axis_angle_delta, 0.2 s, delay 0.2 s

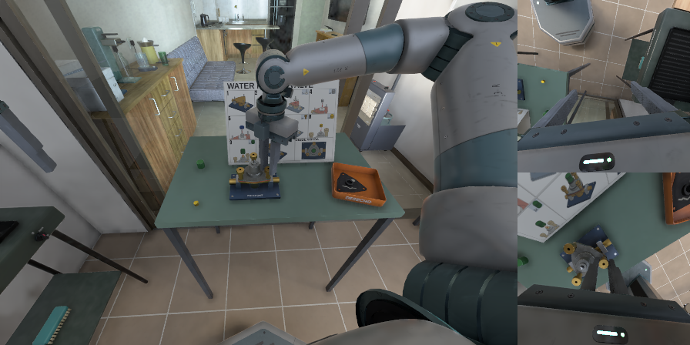R 505 -215 105, 0 0 -100, -89 -46 0, 22. L 542 315 236, 0 0 -100, 0 100 0, 128. Camera 132 -31 468, 68 -28 -68, -38 -93 0

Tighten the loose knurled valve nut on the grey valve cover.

right position: 0.0 0.0 -0.1; rotation: 0.00 0.00 -1.00 24.8; gripper: 0.0
left position: 0.0 0.0 0.0; rotation: -0.21 -0.97 0.12 0.1
